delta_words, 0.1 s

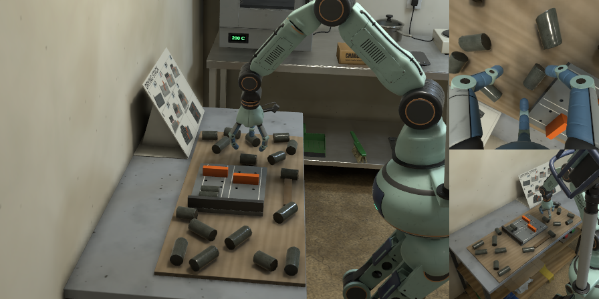R 100 908 1891, 3 98 20, -16 20 -97, 80, tips 0 -48 147, 42 24 146, -41 24 147. Base. Camera 993, 1 44 90, 100 -2 0

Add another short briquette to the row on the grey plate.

R left 1 down 8 near 1 tipaway 0 open 1t500501500i500500500m500500500
